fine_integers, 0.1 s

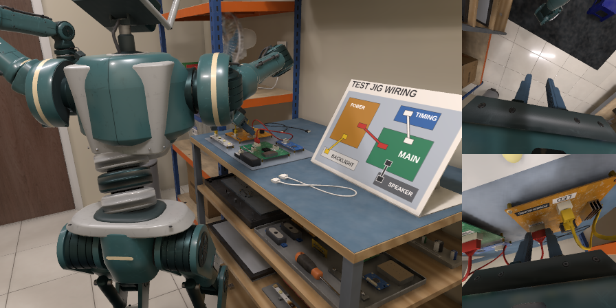R 544 -267 43, 41 -58 -70, 85 52 7, 27. L 314 326 242, -1 0 -100, -71 70 1, 30. Base. Camera -809 -331 424, 94 10 -33, 9 -99 -4
54430,-26669,4335,11999,20670,-4169,2681,31449,32634,24206,12047,-28954,-54,2983,0,0,0

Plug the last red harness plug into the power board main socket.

54558,-26685,3687,11777,21250,-5196,0,31530,32596,24191,12044,-28948,-69,2983,-6,0,-2
